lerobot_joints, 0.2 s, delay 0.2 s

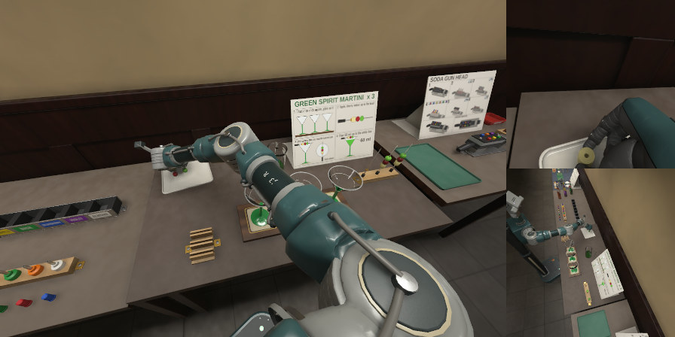R joints 83 13 -117 49 54 -51 126, 786 -113 843, 35 24 -90, 57 -82 0, 6, tips 15 31 124, 16 60 125, 6 44 67, -10 40 59, -21 40 54. Torso joints 696. Base. Head -38 46. Camera 119 -52 1419, 55 -43 -72, -61 -79 0
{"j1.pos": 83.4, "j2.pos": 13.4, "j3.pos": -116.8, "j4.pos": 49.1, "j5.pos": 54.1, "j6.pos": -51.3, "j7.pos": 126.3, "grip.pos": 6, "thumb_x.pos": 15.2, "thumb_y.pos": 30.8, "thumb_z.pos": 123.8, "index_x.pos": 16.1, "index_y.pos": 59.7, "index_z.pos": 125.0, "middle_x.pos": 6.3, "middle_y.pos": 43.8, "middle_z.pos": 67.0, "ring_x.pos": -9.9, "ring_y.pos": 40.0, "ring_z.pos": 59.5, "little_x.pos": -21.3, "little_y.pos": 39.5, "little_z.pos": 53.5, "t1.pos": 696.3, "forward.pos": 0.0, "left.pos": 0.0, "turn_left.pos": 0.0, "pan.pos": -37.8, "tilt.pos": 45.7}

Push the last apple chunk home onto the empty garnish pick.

{"j1.pos": 91.4, "j2.pos": 23.0, "j3.pos": -118.1, "j4.pos": 66.3, "j5.pos": 53.5, "j6.pos": -56.6, "j7.pos": 130.1, "grip.pos": 0, "thumb_x.pos": 16.2, "thumb_y.pos": 42.2, "thumb_z.pos": 120.4, "index_x.pos": 17.6, "index_y.pos": 48.9, "index_z.pos": 121.3, "middle_x.pos": 6.3, "middle_y.pos": 43.9, "middle_z.pos": 63.6, "ring_x.pos": -10.0, "ring_y.pos": 41.1, "ring_z.pos": 57.7, "little_x.pos": -21.1, "little_y.pos": 40.1, "little_z.pos": 51.9, "t1.pos": 697.5, "forward.pos": 0.0, "left.pos": 0.2, "turn_left.pos": 0.0, "pan.pos": -37.6, "tilt.pos": 45.8}
